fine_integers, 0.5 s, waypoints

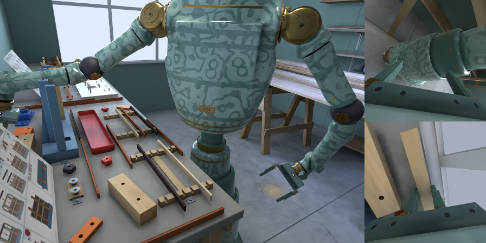R 426 -704 854, 26 -22 -94, 72 -60 34, 29. L -7 276 629, 30 -72 -62, -45 -68 58, 110. Base. Camera 873 163 1258, -87 -30 -39, -35 94 4
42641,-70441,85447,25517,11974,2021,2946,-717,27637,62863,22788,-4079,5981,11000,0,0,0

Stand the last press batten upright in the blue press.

39565,-69733,95603,21503,13164,348,2020,-744,27652,62847,22778,-4077,5985,11000,-8,3,-2
